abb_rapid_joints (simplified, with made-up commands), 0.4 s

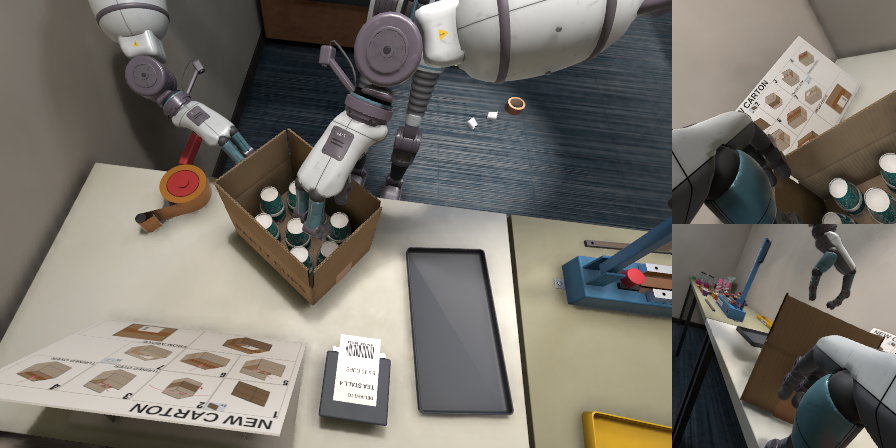R joints 93 65 -117 96 -5 31 76, 601 -252 76, 3 45 -89, 43 80 42, 50, tips 22 23 153, 30 93 154, 6 94 154. L joints 117 31 -115 104 54 -56 72, 753 13 262, 8 9 -99, -96 28 -5, 42, tips 21 -27 153, 30 -89 155, 6 -89 154. Torso joints 535. Base. Camera 1032 104 784, -44 -12 -89, -33 95 3
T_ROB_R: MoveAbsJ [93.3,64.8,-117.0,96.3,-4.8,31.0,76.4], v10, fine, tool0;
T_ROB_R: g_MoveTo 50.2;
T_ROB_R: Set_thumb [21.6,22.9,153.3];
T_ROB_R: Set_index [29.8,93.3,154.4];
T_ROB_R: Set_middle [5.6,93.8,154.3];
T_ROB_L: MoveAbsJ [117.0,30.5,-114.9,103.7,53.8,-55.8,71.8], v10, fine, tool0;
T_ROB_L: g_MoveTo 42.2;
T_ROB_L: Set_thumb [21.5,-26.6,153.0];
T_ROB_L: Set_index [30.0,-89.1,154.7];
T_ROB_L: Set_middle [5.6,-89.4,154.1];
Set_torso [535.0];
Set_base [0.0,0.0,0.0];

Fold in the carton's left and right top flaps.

T_ROB_R: MoveAbsJ [102.9,68.3,-118.9,101.8,-9.4,29.9,82.3], v300, fine, tool0;
T_ROB_R: g_MoveTo 49.7;
T_ROB_R: Set_thumb [21.7,23.0,153.3];
T_ROB_R: Set_index [29.8,93.4,154.4];
T_ROB_R: Set_middle [5.6,94.0,154.3];
T_ROB_L: MoveAbsJ [112.8,43.7,-112.6,103.6,52.6,-32.0,65.0], v150, fine, tool0;
T_ROB_L: g_MoveTo 12.3;
T_ROB_L: Set_thumb [21.6,-42.3,153.1];
T_ROB_L: Set_index [30.0,-74.8,154.7];
T_ROB_L: Set_middle [5.6,-75.4,154.1];
Set_base [0.1,0.0,0.0];
